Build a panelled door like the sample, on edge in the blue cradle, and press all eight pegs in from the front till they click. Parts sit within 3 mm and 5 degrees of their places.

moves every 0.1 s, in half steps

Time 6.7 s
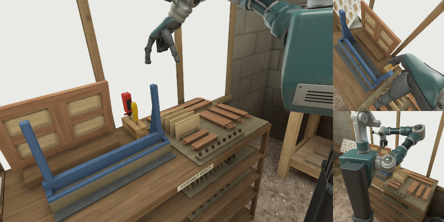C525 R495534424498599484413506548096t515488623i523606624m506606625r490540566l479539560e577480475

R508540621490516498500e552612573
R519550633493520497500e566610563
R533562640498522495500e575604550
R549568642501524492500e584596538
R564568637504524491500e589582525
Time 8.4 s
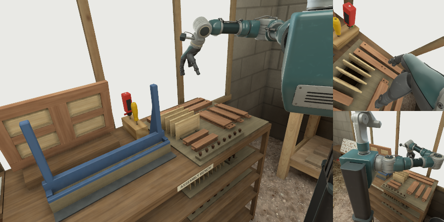C525 R527566492510598486442517579096t515488623i523606624m506606625r490540566l479539560e619522492

hold
R500498494
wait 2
R501498496
hold
R501498498t500502501i500495501m500498500
R496504509t500507501i500489501m500492500
R492514522t500511501i501486501m500488500
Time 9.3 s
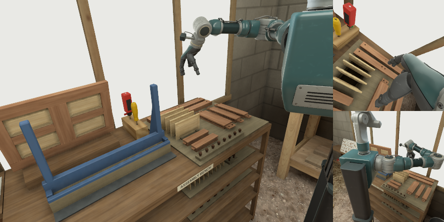C525 R527566492510598486442517579096t515491624i523600625m506603625r490540566l479539560e618522492

R484534543t500513501i501488500m500488500
R476552564t500512500i500489500m500488500
R472568575t500512500i500496500m500488500
R473578578t500505500i500495500m500495500
R474586576t500505500m500495500
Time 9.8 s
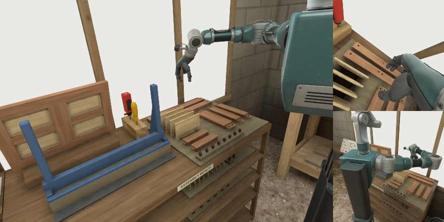C525 R521580509511598485442518579062t515508624i524585626m506585625r490540566l479539560e613526492

R475590572t500507500i500496500r500500499l500500499
R477594568501502503500t500501500i500499500m500498500r500500499l500499500
R477596566t500504500i500497500m500497500l500500499
R476598564t500498500i500501500m501500500r500500501l501500500e446536490
R477598562i500501500e432538487
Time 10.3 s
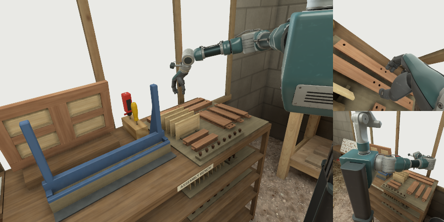C525 R514605528510598485442518579054t515513625i524581626m506582625r490540566l479539559e602535491

R480594554m500501500l500500501
R482590547
R487568534
R492544521
R497520507r500500499
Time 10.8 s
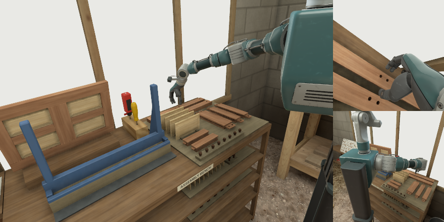C525 R510626540510598485442518579057t515511625i524583626m506583625r490540567l478539560e587545486

hold
R501498496502500501500
hold
hold
R503502497
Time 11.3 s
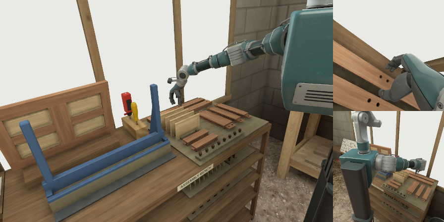C525 R510627540510598486442518580057t515511625i524583626m506583625r490540566l478539560e586546486

R505508498
R507516498
R507524498501500498500
R507530498
R507530498
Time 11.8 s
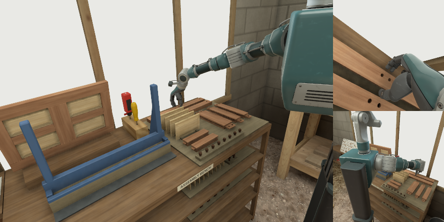C525 R511632540511598486442518579057t515511625i524583626m506583625r490540566l478539560e584549484

R505522498
R503514497
R501506496
hold
hold
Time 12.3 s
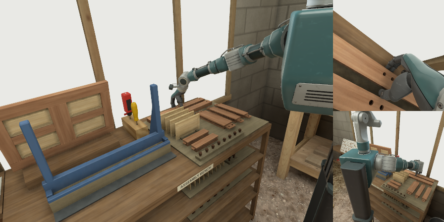C525 R512637541511598486442518579057t515511625i524583626m506583625r490540566l478539560e582551483

Rt500502500i500498500m500498500
Rt500505500i500495500m500495500
Rm500495500
Rt500505500i500495500m500499500
Rt500504500i500495500
Rt500504500i500499500
Ri500497499m500497499l501500499
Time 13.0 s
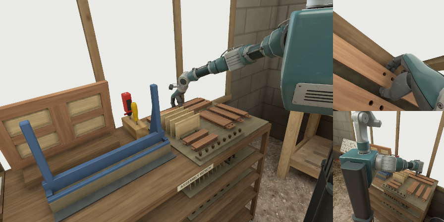C525 R512637541511598486442518580048t515517625i524578626m506581626r490540566l478539560e582551483

Rt500508499i499494499m500494499r500500498l501500498
Rt500510498i499493499m500493498r500500497l501500497
Rr500500497
R502496494t501512498i500492499m500490498r500500497l500500497
R501488496t501513498i500491499r500500497
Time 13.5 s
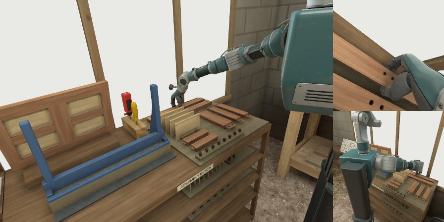C525 R512636541511598486442518580041t515519624i524575625m506575624r490540562l479539556e583551483

R501478496t501515497i499490498r500500497l500500498
R501466496t501517497i499490499m500494500r500500497l501501498
R501452496m500493499l501501498
R503452497t502516497r500501498l500501498
R501464496
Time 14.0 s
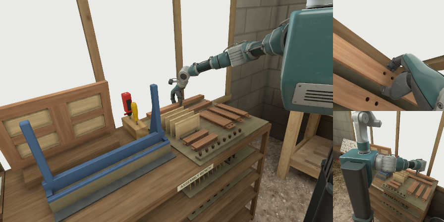C525 R512628541511598486442518580039t515521624i524574626m507575625r490540558l479540553e587547486

R501480496
Ri499490498r500501498l500501498
hold
R502496494
Rr499502499
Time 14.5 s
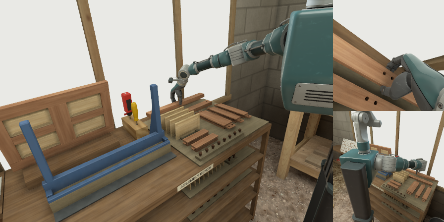C525 R512627541511598486442518580039t515521624i524574626m507575625r490541556l478541551e588546486

R502494494
R512484490505500504500e522486510
R528472483512500509500
R549456471519500513500
R562448461522500517500
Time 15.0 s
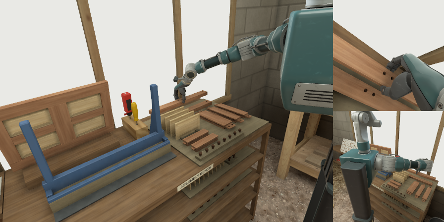C525 R518620538504600496441505581039t515521624i524574626m507575625r490543556l478541551e600541490

R569442451525500520500
R579438438528500523500
R591438427531500525500
R598444419533500525500
R602454416535500526500
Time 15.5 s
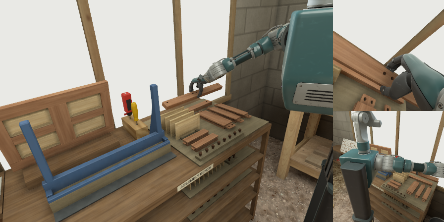C525 R541605523483595525444470577039t515520624i524574626m507575625r490543556l478541551e634530487

R602470414535500526500
R600486416535500526500
R600506416536500529500
R601526418538500529500
R598550421540500530500
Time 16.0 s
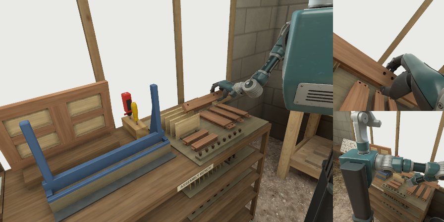C525 R566605502461574555457433560039t515520624i524574625m507574625r490543556l478541551e647523483

R591568427540500530500t503517496m499493498e453596512
R581584436537500527500e441624504
R566584448534500523500e449630487
R550572459526500516500e471610474
R531550473517500511500e488576474
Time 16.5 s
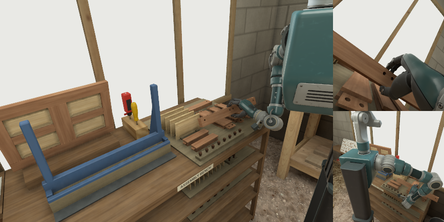C525 R583622490447546572474411538039t517519624i524573625m506573625r490543556l478541551e636551481

R514524486509502505500e497538484
R504508495
Rt500518496m500495498
hold
hold
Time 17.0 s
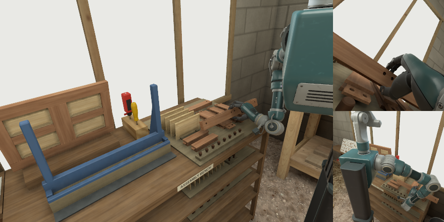C525 R585624489447544573475410536039t515520624i524573625m506574625r490543556l478541551e636556479

hold
hold
hold
R498500499
R498504499502498501500
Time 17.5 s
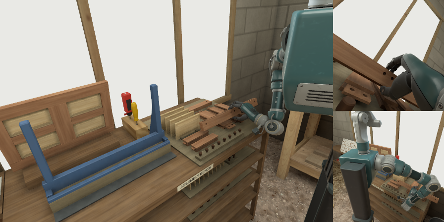C525 R584625489447544573475410536039t515520624i524573625m506574624r490543556l478541551e636556479

R498508499e507508494
R498510499503498499500e510510491
R499510497e507510492
R499508497e505510493
R501506498502500501500e507508494
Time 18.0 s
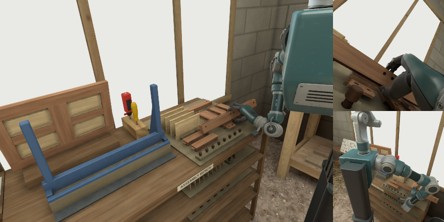C525 R584628489447543573475410534039t515520624i524573625m506574624r490543556l478541551e637559478

R501504498t501513498i499494499m500496499e507504494
Rt500504500i500498500m500499500e503502497
Rt500499500i500501500m500501500
Rt500499500i500501500m500501500
Rt500498500i500501500m500502500
Rt500498500i500502500m500502500
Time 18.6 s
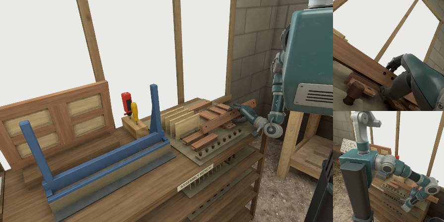C525 R584628489446542573475409534042t515518625i524575626m506576625r490543556l478541551e638559477

Rt500497500i500503500m500503500
Rm500501500
Rm500499500
R506498489e510502495
R512498479t500499500i500503500m500502500r500499501l500499501e519502490
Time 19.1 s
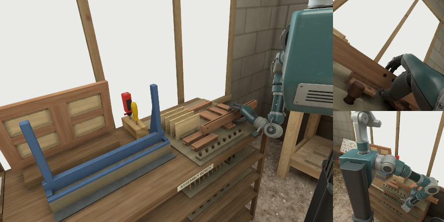C525 R584628489446542573475409534049t515513625i524578626m506577625r490543556l478541551e638560477

R511496483t500496500i500506500m500506500r500499502e518500492
R503492493r500498506l500499504e512496496
R498488499499500497500r500499504e512486502
R497486501494500493500t500499500l501499506e512476507
R494486504483500487500m500501501r500498503
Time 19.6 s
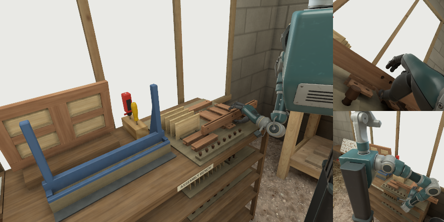C525 R585626487448545572473411535059t515510625i524584626m506583625r490541561l478540555e642557476

R493488508475500482500r500498504l501499504
R492488510470500478500m500501500
R492490510469500475500r500500502
R493490508469500475500r500501501
R493490506468500477500t500502500i500497500m500497500r500501501
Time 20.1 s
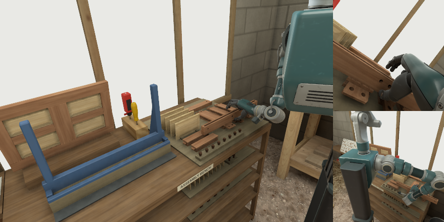C525 R584625489459571557457430557059t515509625i524584626m506584625r490539565l479539559e645541481

R494492504468500477500t500508500i500492500m500491500r500501501
R495492502468500477500t500511500i500489500m500489500
R497494501469500475500t500502500i500499500m500499500
R497494503469500475500t501508499i499496499m500497499r500500499l500500499
R497494503468500477500t500502500i500497500m500497500r500500501l500500501
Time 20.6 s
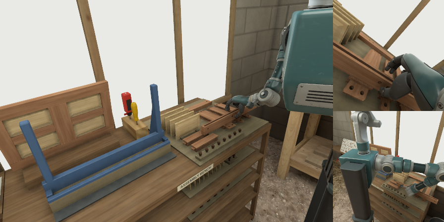C525 R583624490477592533445460574044t515517625i524577625m506577625r490540566l479539559e647523482

R497494503468500477500t500504500r500500501l500500501
R495494502468500477500t500504499i500497500m500498500r500501500l501500500
R496496500470500478500t500501500i500499500r500500499
R496496500475500482500r500500499
R497496501481500487500r500500501
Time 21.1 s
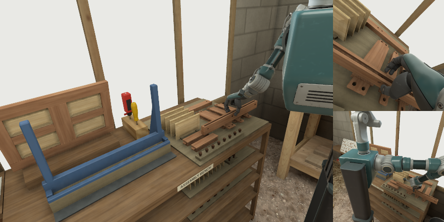C525 R583624490496600507441493580035t515522624i524572625m506572625r490540565l479539559e649513481

R498498499490500492500r500500501
hold
hold
Rt500503500i500497500m500498501
R501498498t500505500i500495500m500496501
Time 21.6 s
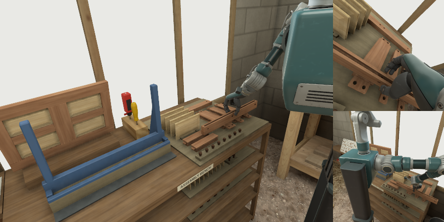C525 R583624490500600502441498581035t515522624i524571625m506572625r490540566l479539559e649512481

Rt500505500i500495500m500496500
Rt500505500i500495500m500494500
Rt500504500i500495500m500494500
Rt500499500i500494500m500495500
Rt500499500i500494500m500494500
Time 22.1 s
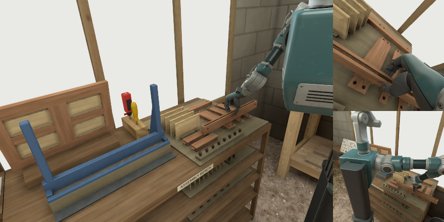C525 R583623490500600502441498581022t515527625i524564626m506564626r490540566l479539559e649511481

Rt500505499i500498499m500498499
Rt501513497i499497498m500497498r500500498l500500499
Rt502520495i499495498m500495497r500500497l500500497
Rt502519495i498492498m500493497
R501490498m499492497r500500497l501500497
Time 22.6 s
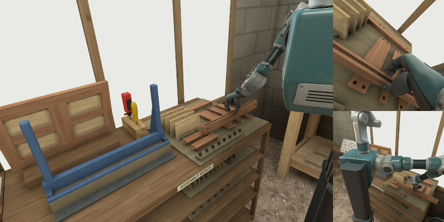C525 R583624490500600502441498581019t515529624i524563626m507563625r490540564l479539557e649511481

R501482498t501517495i499491497r500500497
R499474497l501501498
R497468497i499490497r500500497l500500498
R499468497
R499474497r500501497l500500498
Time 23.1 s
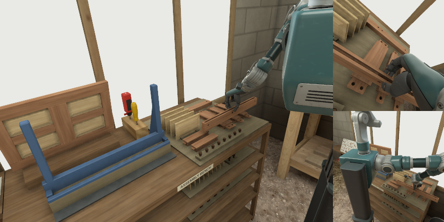C525 R583618490500600502441498580019t515529624i524563626m506563625r490540560l479539554e650506480

R501484498
hold
Rt502517495r499501498l500501499
hold
R497498497
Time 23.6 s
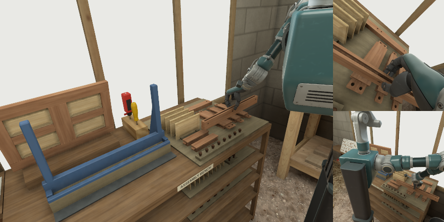C525 R583616490500600502441498581019t515529624i524563626m506563625r490541557l479540552e650504479

R485502488
R466506477r500502499l500501499
R439510458
R417512441499500502500
R401512429
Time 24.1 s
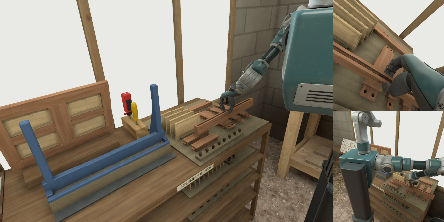C525 R574618484500600502441498581019t515529624i524563626m506563625r490543556l478541551e647518482

R396508423
R396502418
R399498417e424628497
R399494415e410620490
R400492413499498502500e400612477
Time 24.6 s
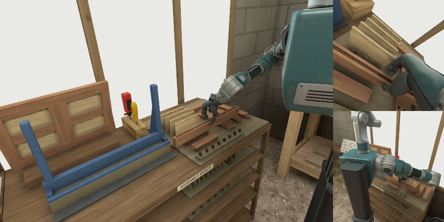C525 R544620462499600501441499581019t515529624i524563626m506563625r490543556l478541551e629553483

R401488412e392600470
R402486414e382586460
R402482414e378572454
R403482412e377558447
R402480414e377544441
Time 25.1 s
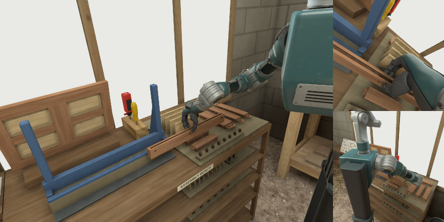C525 R518617440499600500441499581019t515529624i524563626m506563625r490543556l478541551e597576472

R401478416e381530436
R403476417499500502500e384518433
R400476418e389506431
R400476420e393496426
R396476423e398486424
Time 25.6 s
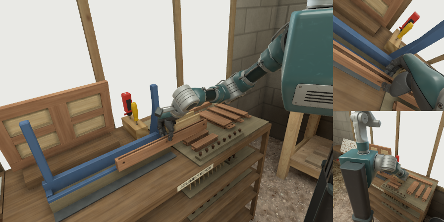C525 R491611418499600500441499581019t515529624i524563626m506563625r490543556l478541551e567580453

R395476427499502502500e403478421
R393476432e408468421
R388476439e414458421
R385480447e413434431
R387486460e416412445
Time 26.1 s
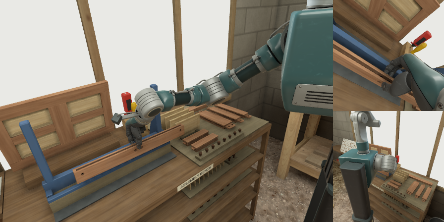C525 R462607401499600499442500581019t515529624i524563626m506563625r490543556l478541551e542570433

R393490477e425406449
R417492493e448424457
R446494501e469448469
R474496505e485474484
Re495490496
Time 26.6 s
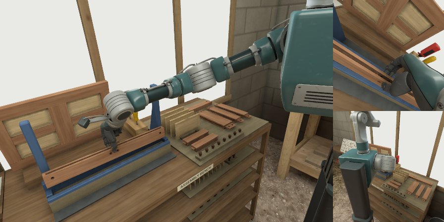C525 R443605398499600500442500581019t515529624i524563626m506563625r490543556l478541551e530553423

hold
hold
hold
hold
hold
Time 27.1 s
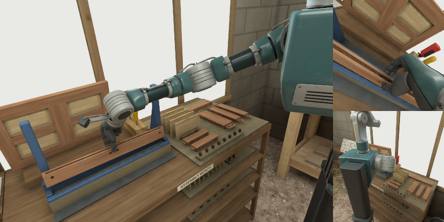C525 R443605399498600499442500581019t515529624i524563626m506563625r490543556l478541551e530553423

hold
hold
R504500501
R503506503e497494501
R502512505501500498500e496490500
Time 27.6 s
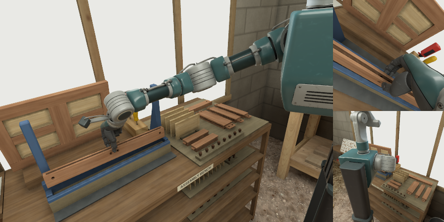C525 R443606399498600499442500581019t515529624i524563626m506563625r490543556l478541551e530553423

R502514507e496492499
R501518509503500499500e500500496
R500518511
R501518509
R500514506501500498500
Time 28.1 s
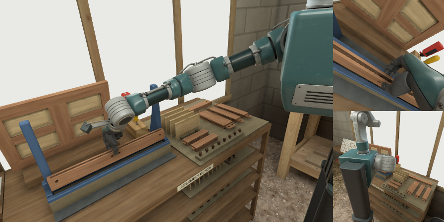C525 R443611402499600501442499581019t515529624i524563626m506563625r490543556l478541551e530553423

R500512506
R501508503
R502506501
R502504501t501513497i499493498m500494498
R502502501t500504499i500497499m500498499
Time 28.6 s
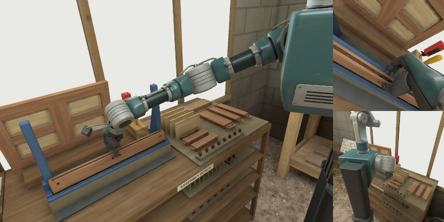C525 R442614402500600501442499581019t515529624i524563626m506563625r490543556l478541551e530554422

Rt500499500i500501500m500501500
Ri500502500m500502500
Rt500499499i500503500m500503500
Ri500504500m500503500
Rt500495500i500509501m500507501r500499501l500499501
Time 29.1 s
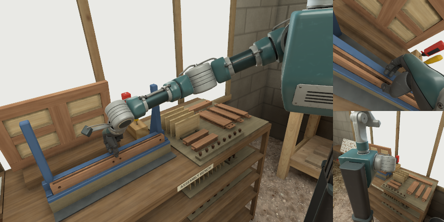C525 R442614403500600501442499581023t515526624i524564625m506565625r490543556l478541551e530554422

Rt500496500i500509500m500507500r500499502
Rt500498500i500508500m500507500r500498506l500499504
Ri500505500r500499504
Rr500499507l501499506
Rm501502501r500499505
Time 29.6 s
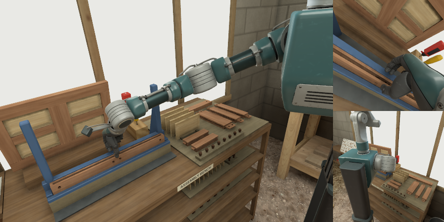C525 R442614403500600501442499581034t515523624i524572625m506572625r490541562l478540555e530554422

R502498501i500502501m501501501r500499503l501499504
R502492501i500501501m501500501r500500502
R503482499
R501470496i500497500m500498500
R503462497e493476512
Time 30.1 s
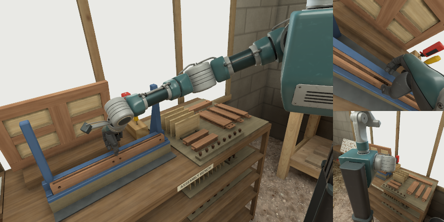C525 R442611403500600501442499581034t515523624i524573626m507572626r490540566l479539559e530552423

R503466499m499498499e491470512
R502474501e493476508
R502486501e497486503
hold
hold
